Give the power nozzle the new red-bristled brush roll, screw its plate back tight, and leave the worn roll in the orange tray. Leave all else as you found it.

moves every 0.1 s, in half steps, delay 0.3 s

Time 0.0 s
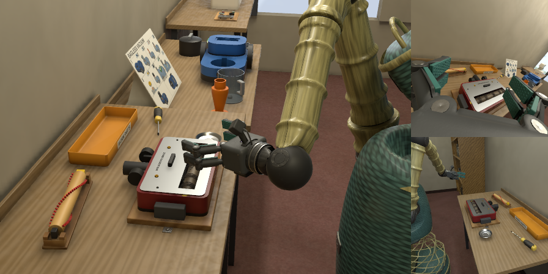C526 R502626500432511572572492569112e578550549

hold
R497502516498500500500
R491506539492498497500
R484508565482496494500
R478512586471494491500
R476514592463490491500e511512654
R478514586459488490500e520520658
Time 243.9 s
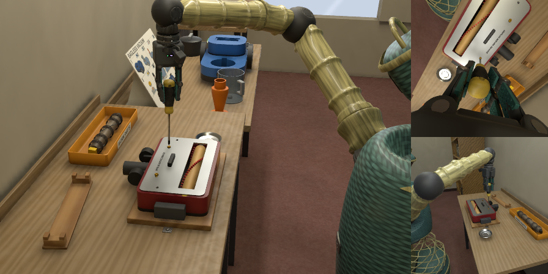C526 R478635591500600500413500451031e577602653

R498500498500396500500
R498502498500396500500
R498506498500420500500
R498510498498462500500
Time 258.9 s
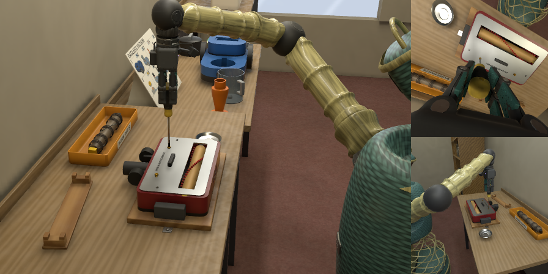C526 R477637591499600500499500400031e572613657

R502508500500526498500
R502508500500554496500
R502510498500580496500
R502510498500596496500
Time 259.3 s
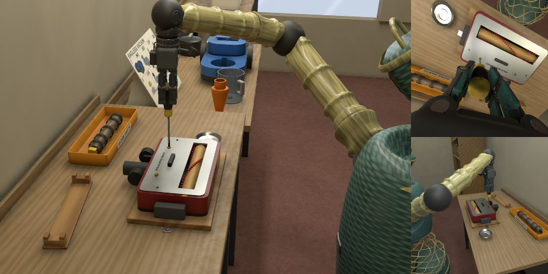C526 R477637591498600500485499401031e572612657

R502510498500602496500
R500510498498604496500
R500510498498606496500
R502510498498608498500
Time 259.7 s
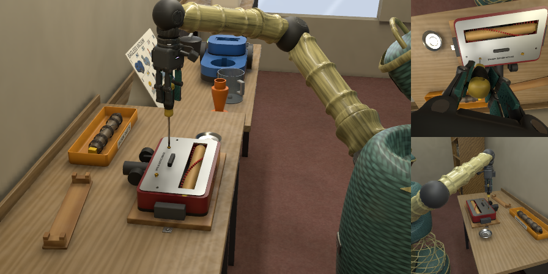C526 R478637591499600500431499428031e575607656

R500510498498610498500
R500510496498610498500
R498510496500608498500
R498510496500610498500
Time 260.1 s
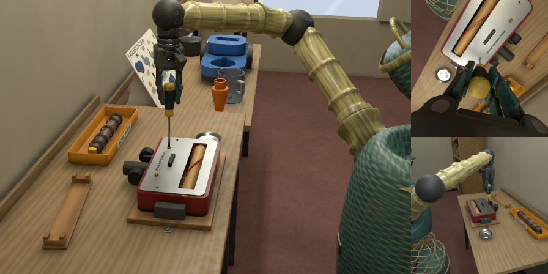C526 R478637591499600500400499509031e578601653

R498510498498610498500e511474485
R498510498498610498500e511474485
R498510498500610498500
R498510498500610498500
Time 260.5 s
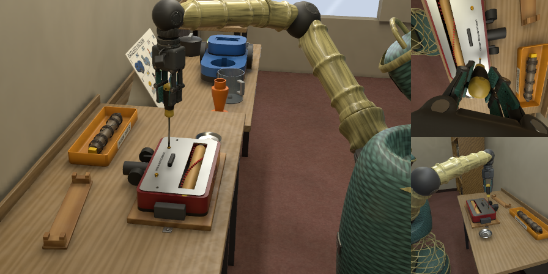C526 R478637590499600500430499572031e581594649

R496510498500610498500
R496510500498610498500
R496510500500610498500
R498510500500610498500
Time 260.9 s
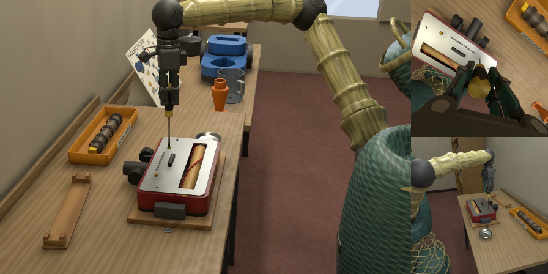C526 R478637590500600500514500599031e584586644

R500500500500478500500
hold
hold
hold
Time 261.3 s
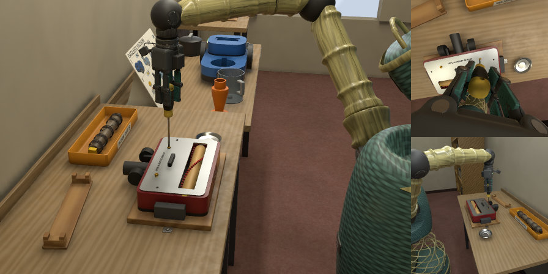C526 R477637589500600501552500586031e587580639

hold
R500500496502506500500
R498500496502514500500
R500496496502512500500
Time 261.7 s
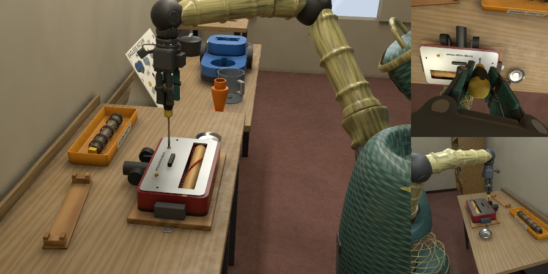C526 R477637590500600500536500593031e586583641

R500492498
R500490500
R500488500
R500484498
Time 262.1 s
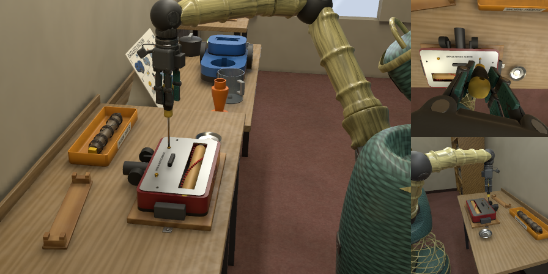C526 R477636589500600501542499591031e586581640

R500480498500498500500
R499476494500482500500
R497474486500462500500
R496478476500444500500
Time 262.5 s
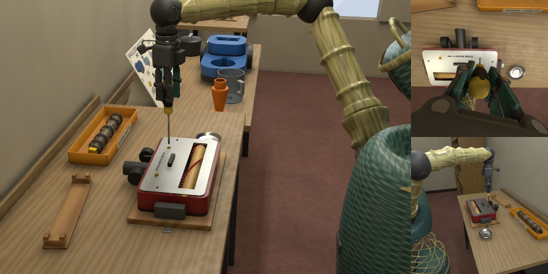C526 R477633589500600501541500591031e586580639

R495482467500430500500
R493488461500416500500
R492492459500404500500
R493496461500398500500
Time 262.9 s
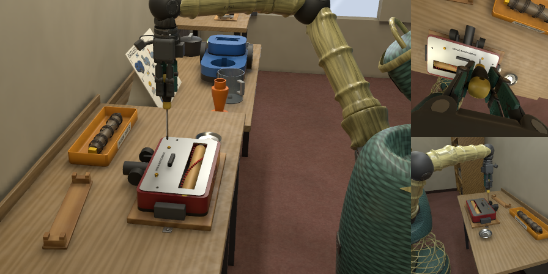C526 R476628585500600501503499600031e582582639

R493498463500396500500
R493498467500396500500
R493498467500396498500
R495500467500396498500
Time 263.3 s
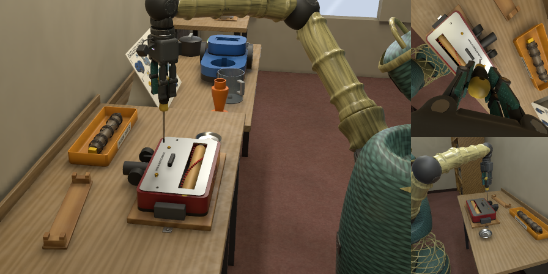C526 R475627576499600501434499575031e575587640

R495500467500396500500
R495500467500396500500
R495500467500396498500
R493500467500396498500
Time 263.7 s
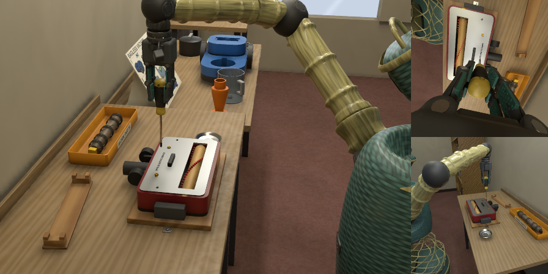C526 R473627569499600501400499506031e567593640

R493500465500396500500
R493500465500396500500
R495502465500396498500
R493504465500396498500
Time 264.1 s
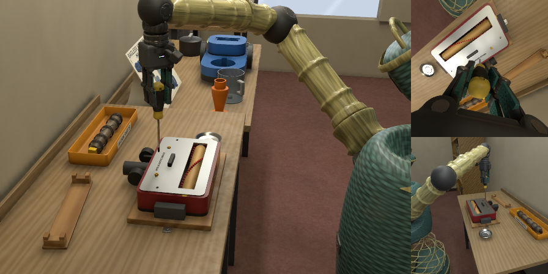C526 R471627562499600501432500427031e559598639

R493504463498398500500
R493506461498404500500e480498480
R493508461500412500500e484492477
R495508465500426500500
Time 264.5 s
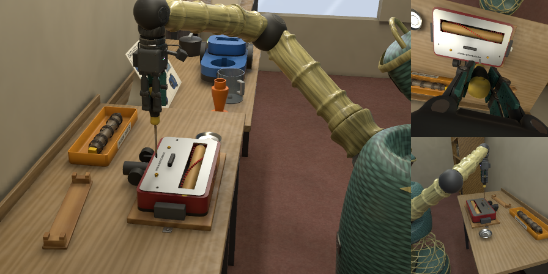C526 R469628554500600500503500400031e551603636

R494516473500442500500
R495518484500460500500
R499516490500474500500
hold
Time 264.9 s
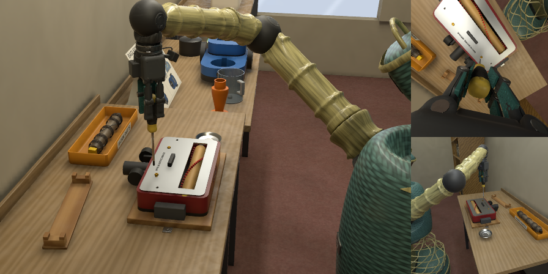C526 R468630548500600501548501412031e546604632

R500502498
R500500500500500500500
hold
hold
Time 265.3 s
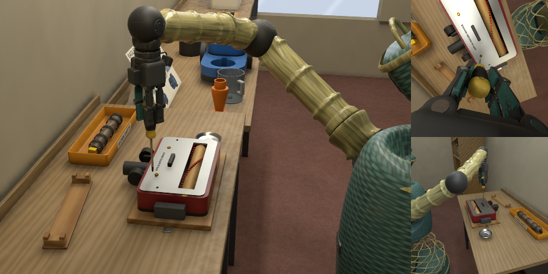C526 R468633546500600501558501419031e545606632

R509504507
R519510514498502500500
R515516511
R506520503
R498514498
